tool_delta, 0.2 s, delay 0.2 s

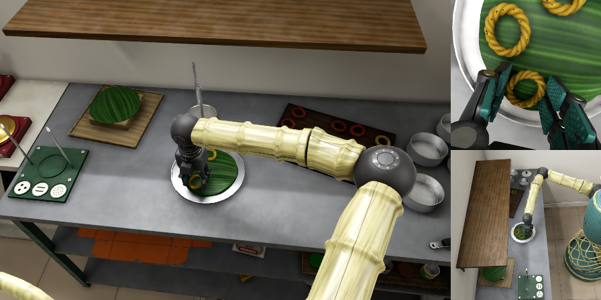R -128 921 620, 0 100 1, 96 0 -29, 48. Base. Camera 958, -3 78 62, 100 4 0

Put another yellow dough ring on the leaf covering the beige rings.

R500500503500500500512 B500500500
